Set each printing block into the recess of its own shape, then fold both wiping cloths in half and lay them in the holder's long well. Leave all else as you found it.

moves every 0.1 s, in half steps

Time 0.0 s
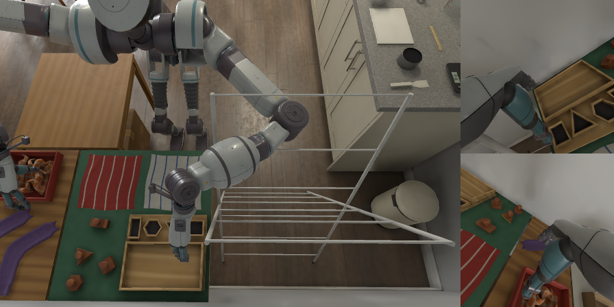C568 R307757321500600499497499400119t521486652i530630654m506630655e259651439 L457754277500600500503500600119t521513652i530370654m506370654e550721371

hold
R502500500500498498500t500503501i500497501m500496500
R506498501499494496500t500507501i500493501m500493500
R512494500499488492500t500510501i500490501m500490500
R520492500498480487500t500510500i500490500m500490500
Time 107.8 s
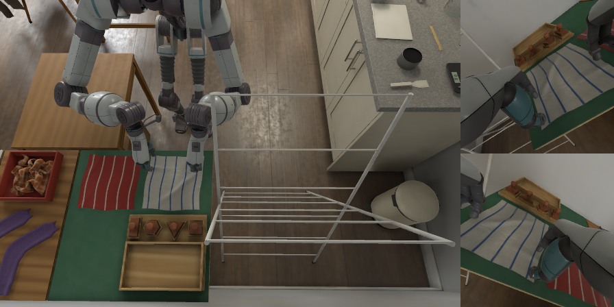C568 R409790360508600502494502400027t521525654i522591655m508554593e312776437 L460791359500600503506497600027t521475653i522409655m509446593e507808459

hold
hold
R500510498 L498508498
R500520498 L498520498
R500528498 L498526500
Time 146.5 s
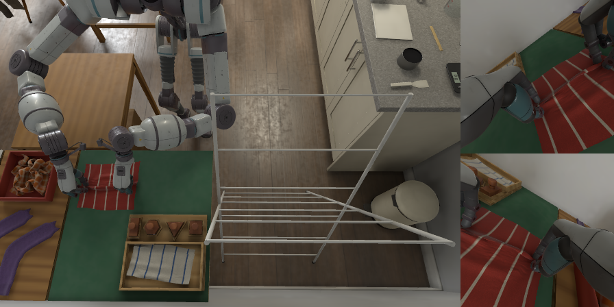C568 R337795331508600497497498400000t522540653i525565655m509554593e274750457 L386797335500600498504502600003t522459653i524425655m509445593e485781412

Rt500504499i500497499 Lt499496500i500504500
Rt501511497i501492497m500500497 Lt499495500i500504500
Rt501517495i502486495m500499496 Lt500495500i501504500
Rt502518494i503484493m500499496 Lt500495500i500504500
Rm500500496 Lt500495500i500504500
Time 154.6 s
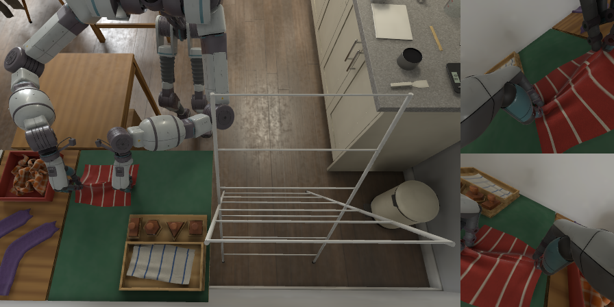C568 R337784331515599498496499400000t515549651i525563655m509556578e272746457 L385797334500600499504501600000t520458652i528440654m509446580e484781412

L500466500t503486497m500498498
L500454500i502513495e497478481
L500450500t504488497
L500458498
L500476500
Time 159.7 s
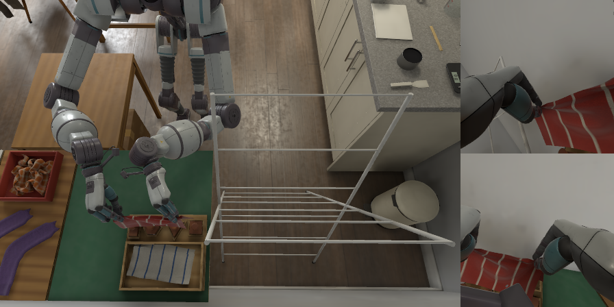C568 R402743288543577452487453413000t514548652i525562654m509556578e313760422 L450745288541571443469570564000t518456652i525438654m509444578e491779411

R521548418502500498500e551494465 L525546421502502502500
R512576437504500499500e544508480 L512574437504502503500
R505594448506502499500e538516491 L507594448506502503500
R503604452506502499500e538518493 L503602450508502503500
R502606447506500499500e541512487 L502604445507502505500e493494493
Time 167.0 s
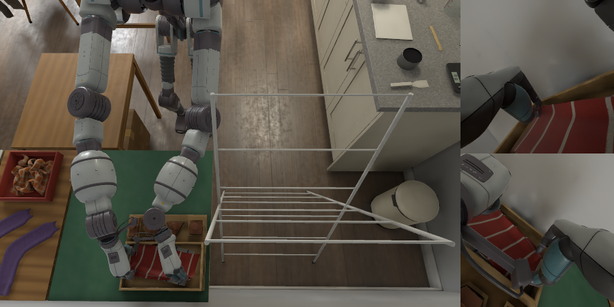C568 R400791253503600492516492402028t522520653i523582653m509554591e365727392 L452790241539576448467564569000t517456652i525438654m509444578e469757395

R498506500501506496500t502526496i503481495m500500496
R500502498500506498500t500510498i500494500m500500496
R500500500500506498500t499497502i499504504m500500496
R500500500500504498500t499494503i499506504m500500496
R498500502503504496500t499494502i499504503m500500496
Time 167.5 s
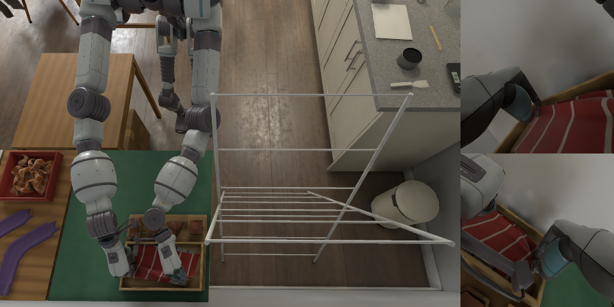C568 R400792252505600493511492401001t522540651i525569651m509554584e365727392 L452790241539576448467564569000t517456652i525438654m509444578e469757395

R500500500m500500496
Rt500497501m500501498
Rt500498501i500501501m500501501
Rt500497501i500502501m500501503
Rm500500505
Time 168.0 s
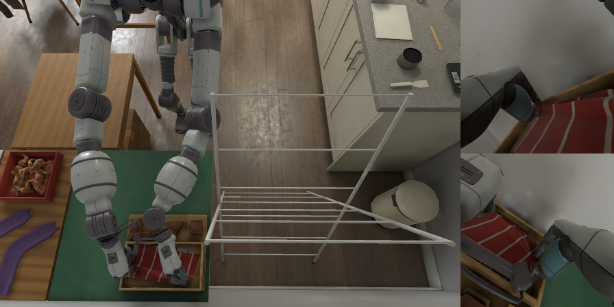C568 R400791253506600494510493401006t522537652i525572654m509555582e366727392 L452790241539576448467564569000t517456652i525438654m509444578e469757395

Rm500500505
R500500500m500500503
R500492500i499503501m500500503
R500480500t500499501i499506501m500500504
R500468500i499508501m500500503
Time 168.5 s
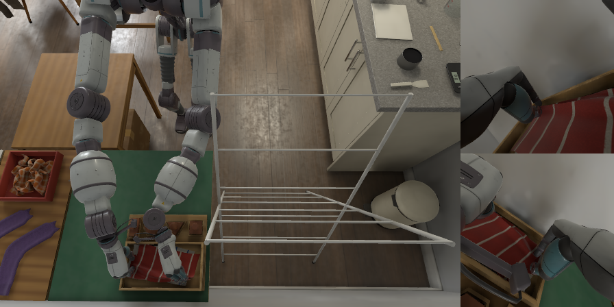C568 R400790253506600494510493401010t522535653i524575655m509554589e364726392 L452790241539576448467564569000t517456652i525438654m509444578e469757395

R500462502498500498500i499506500m499500503
R492462509495502493500m499500503
R485464518492506486500m500500502
R479468525489506482500
R478470529489506480500e395524528
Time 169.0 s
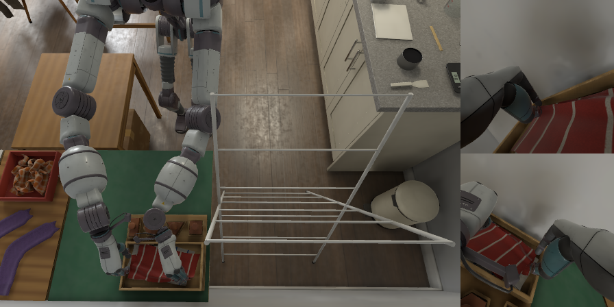C568 R398780255513598488506487401012t522535653i523581655m509554593e347729395 L452790241539576448467564569000t517456652i525438654m509444578e469757395

R484478523493506482500
R491484515496504487500
R499494506
hold
hold
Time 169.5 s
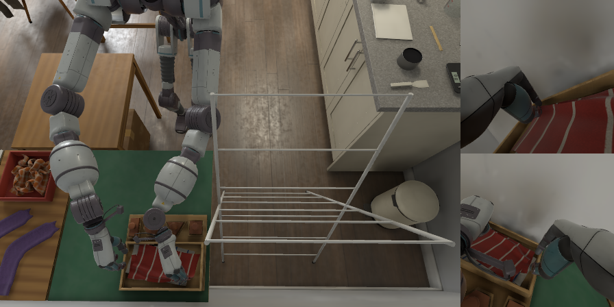C568 R396777259521596484502483401012t522535653i523581655m509554593e336732398 L452790241539576448467564569000t517456652i525438654m509444578e469757395

hold
R500502498498500498500
R505506497497500495500
R510514492494502489500
R515518486491502484500
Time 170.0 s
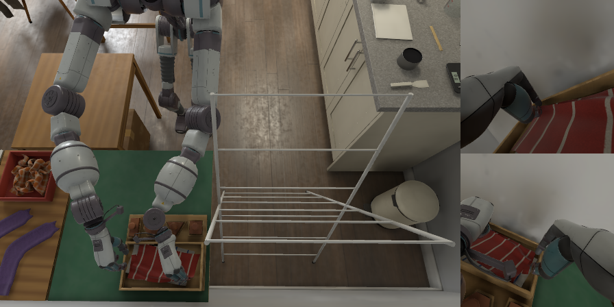C568 R397778258525595482501481402012t522535653i523581655m509554593e336733398 L452790241539576448467564569000t517456652i525438654m509444578e469757395

R520526481488504479500
R522530480486504475500
R522528482486504475500
R517524485488502479500
R514516488490502486500
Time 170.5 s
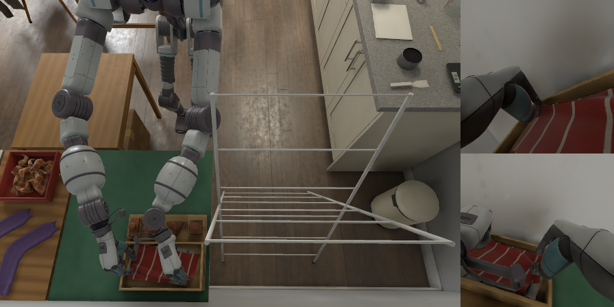C568 R403784253541586471494471404012t522535653i523581655m509554593e340742400 L452790241539576448467564569000t517456652i525438654m509444578e469757395

R507510493496502491500
hold
R500502498
hold
hold
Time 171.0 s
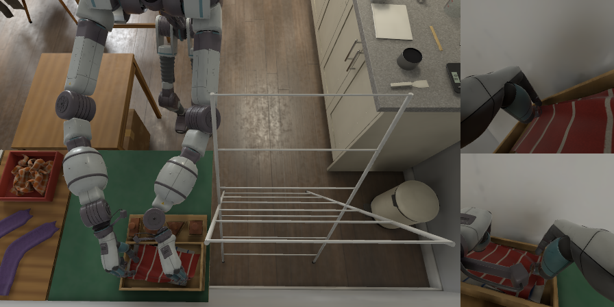C568 R404785252545584469492470405012t522535653i523581655m509554593e342743400 L452790241539576448467564569000t517456652i525438654m509444578e469757395

R500508500
R500516500
R500522500
R502522500
R500520500
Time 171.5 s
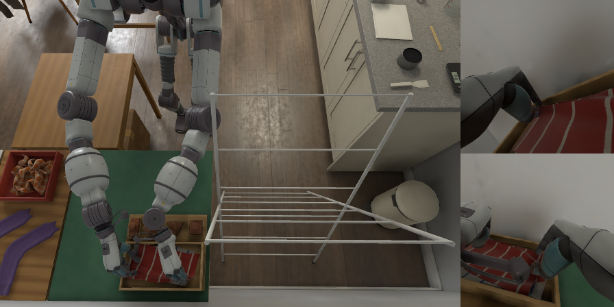C568 R404789252544584469492470405012t522535653i523581655m509554593e343745401 L452790241539576448467564569000t517456652i525438654m509444578e469757395

R500518500
Rt499499500
R500510500
hold
Rt498497501
Rt497496501
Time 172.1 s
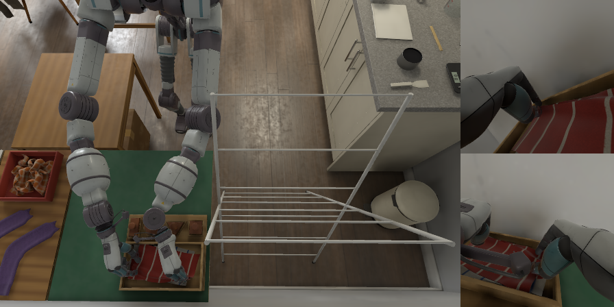C568 R404790252545584470492470405010t523537653i523581655m509554593e344745401 L452790241539576448467564569000t517456652i525438654m509444578e469757395

R500500500
R500494498
R499496496498500500500t497496501
R499498496t498496501
R498500491496500501500
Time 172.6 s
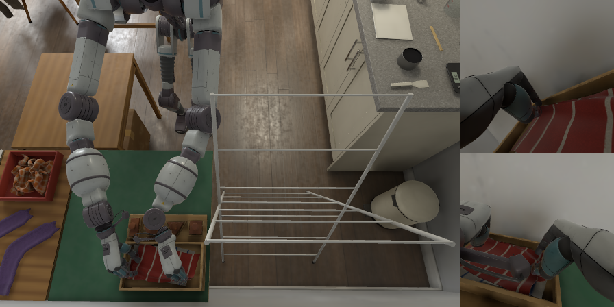C568 R404789251545584469492469405014t521533654i523581655m509554593e344745401 L452790241539576448467564569000t517456652i525438654m509444578e469757395

R496500487496500501500
R495500481496500501500t499500500
R496502479494500501500
R498502479494500501500t499501499
R497502481494500501500t500501499
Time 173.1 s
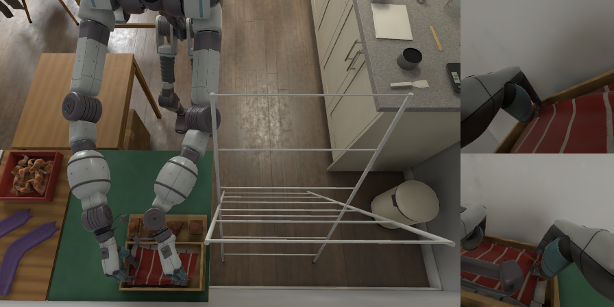C568 R403789246544583465493465407014t520533654i523581655m509554593e349744399 L452790241539576448467564569000t517456652i525438654m509444578e469757395

R497500481t500501499
R499500484496500501500
hold
R499502496498502500500
Rt501500500
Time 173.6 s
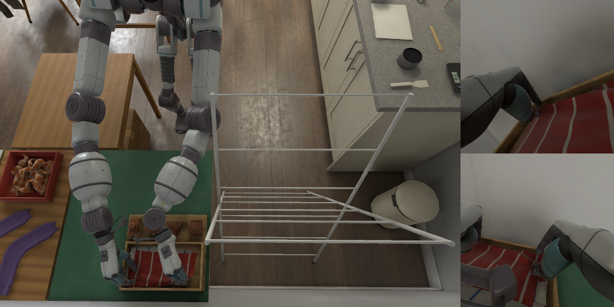C568 R403789244544582463492463408013t521534653i523581655m509554593e353742398 L452790241539576448467564569000t517456652i525438654m509444578e469757395

R500500500
hold
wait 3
R500498500
hold
R500498498
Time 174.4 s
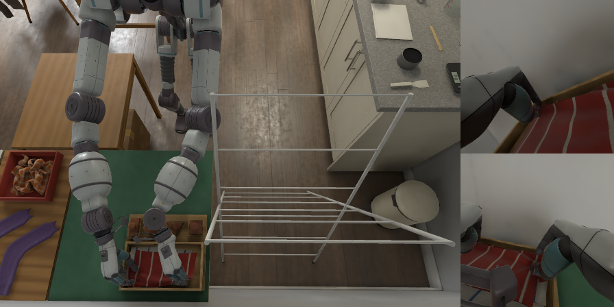C568 R403789244544582463492462408013t521534653i523581655m509554593e353742398 L452790241539576448467564569000t517456652i525438654m509444578e469757395

R501498496498500500500
R502498490496500501500
R500500488492500501500
R501500484492498501500
R499502484490500500500
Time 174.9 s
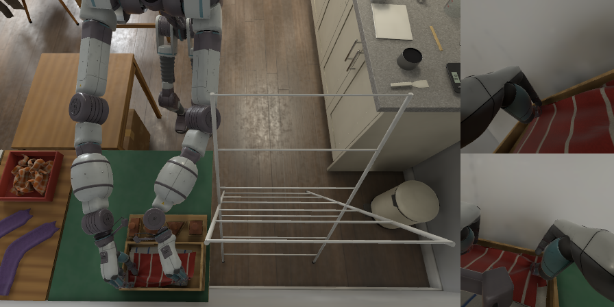C568 R403788241544580459493458410013t522534653i523581655m509554593e357741397 L452790241539576448467564569000t517456652i525438654m509444578e469757395

R501498484490500500500
R499502486491500502500
R499500486494500501500
R502500490494502501500
hold
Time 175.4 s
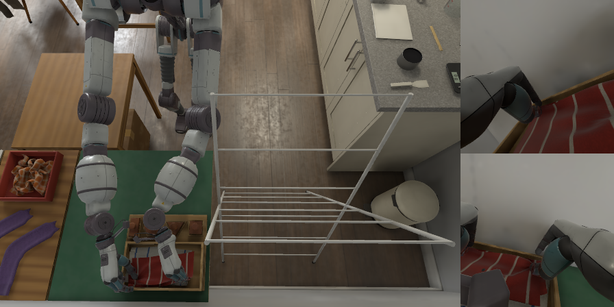C568 R403788237543577453493452413013t522534653i523581655m509554593e366739395 L452790241539576448467564569000t517456652i525438654m509444578e469757395

hold
hold
hold
hold
R500504498 L500502498t505486496i503517493m500501501
R500506498 L500504498t506482494i504521491m500501502
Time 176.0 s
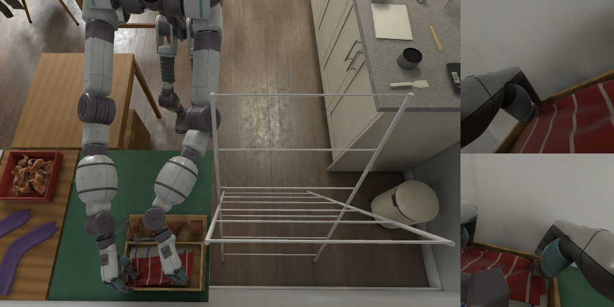C568 R403788237543577453492451413013t522534653i523581655m509554593e366739395 L452790241539576448467564569000t517456652i525438654m509444578e469757395

L501504496t505488497i502512495m500501504
R500502502 L501504496t504500500i499494500m500500507
R499498506 L499500494t504508501i498482501m500499509
R502500513 L497498493t504510501i498480500m500500508
R503502515e450514509 L499492494m500500506
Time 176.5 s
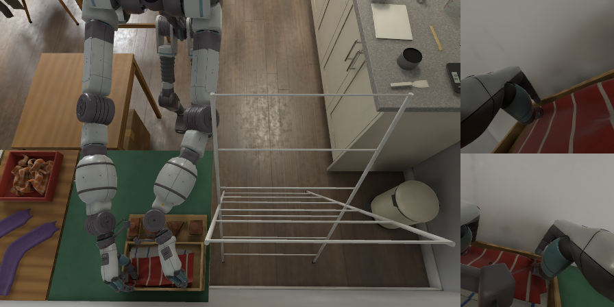C568 R403788238543577453492452413013t522534653i523581655m509554593e363741396 L452790240539576448467564569008t521462653i524423655m509445589e467755394

R504502513e460508507 L499488496i499495500m500500502
R502494509e471504503 L501480496m500500502
R503490505e481500503 L500474498i500501500m500501501
R500470500e476492500 L498462502i500501500
R498452502e465488500 L493454507
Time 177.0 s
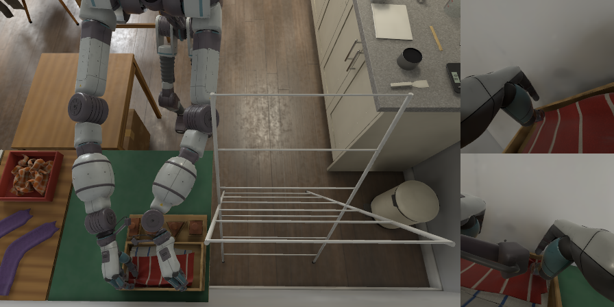C568 R404786240543577453492451413013t522535653i523581655m509554593e355741397 L452785239539576448467564569013t522466653i523418655m509446592e468754393

R490442508502500500500 L489454516
R489436514504500499500 L486454522
R482446521506500499500 L482468529
R479460525508498499500 L480476531
R482476521508498499500 L483486525
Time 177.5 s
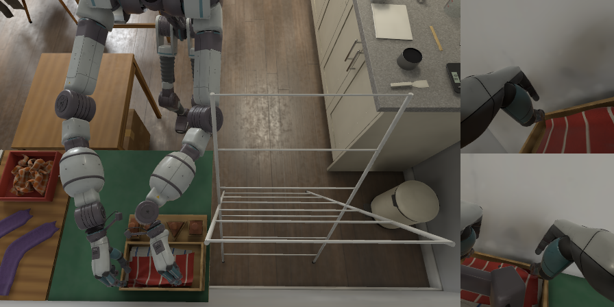C568 R400773244543579456492455411013t522535653i523581655m509554593e342740399 L448775245538576448467564569013t522466653i523418655m509446592e472759395

R487488516506498499500 L489494516500500500500
R496498509504500499500 L495498507
hold
hold
hold
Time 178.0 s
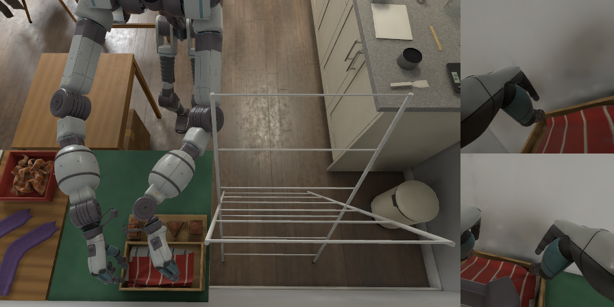C568 R399771246544580459492458410013t522535653i523581655m509554593e339740400 L447774247538576448467564569013t522466653i523418655m509446592e472761396

R490498508t500498501i500502500 L490498510t500502500i500498500
R476494522t499494501i499506500 L480494523t499506500i499494500
R454490542500504498500t500491500i499509500 L460488541t500509500i499491500
R436486561501506496500 L445484557
R427482578503506496500e391530561 L436480574e496534524
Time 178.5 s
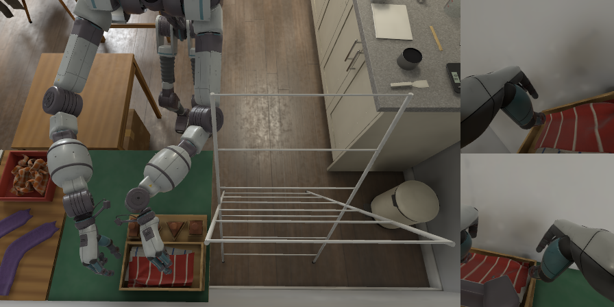C568 R389769256543580458489458410026t521526653i522590655m509554593e326745406 L438772257538576447467564569026t521474653i522410655m509446592e472765399

R425480586503504496500e390522567 L436480584e497538526
R434480594i500501500e395520572 L443478591e499540528
R445482602502502498500e402522578 L449482598e500544533
R456480606e410518579 L460480605e506544536
R466480610500500498500e417512578 L466480608e506544536
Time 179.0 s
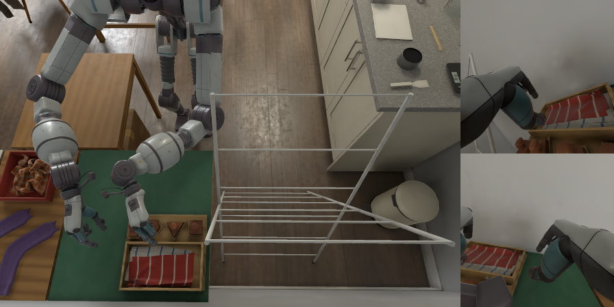C568 R374764281543580457486459410027t521525653i522591655m509554593e301751425 L424766281538576447467565569027t522475653i522409655m509446592e472776407

R473482605 L473482605e506540536
R478484596 L478486596e504534531
R485488570 L485490572e502524523
R492494545 L492494545
R496498520 L496500520
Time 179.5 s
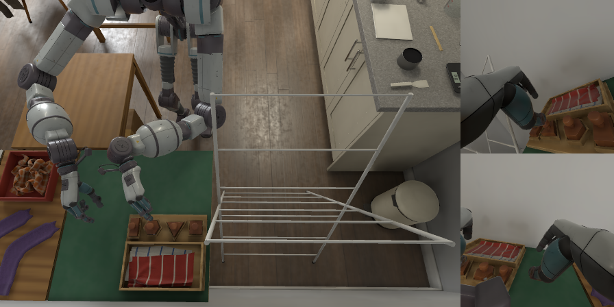C568 R370761300543579457486459410027t521525653i522591655m509554593e287752440 L420763300538576447467564569027t522475653i522409655m509446592e474784414

hold
hold
L500498500
hold
hold
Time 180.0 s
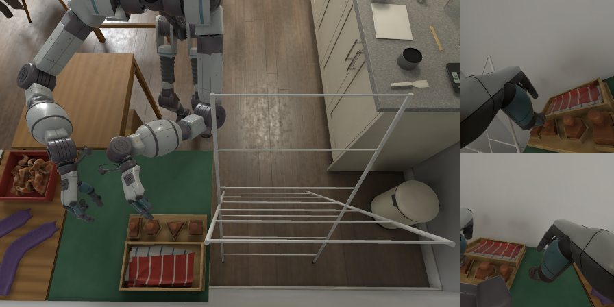C568 R370761300543579457486459410027t521525653i522591655m509554593e286752441 L420763300538576448466564569027t522475653i522409655m509446592e474784414

hold
L500498500
hold
hold
hold
hold
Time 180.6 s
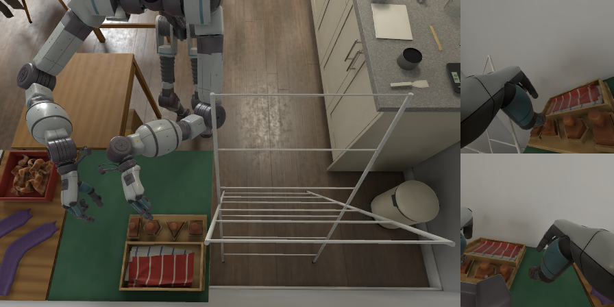C568 R370761300543579457486459410027t521525653i522591655m509554593e286752441 L420763300538576448466564569027t522475653i522409655m509446592e474784414

hold
hold
hold
hold
hold
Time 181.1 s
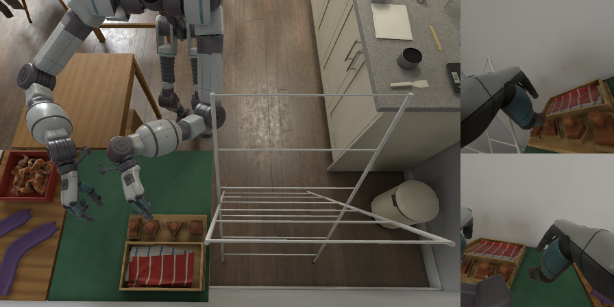C568 R370761300543579457486459410027t521525653i522591655m509554593e286752441 L420763300538576448466564569027t522475653i522409655m509446592e474784414

done
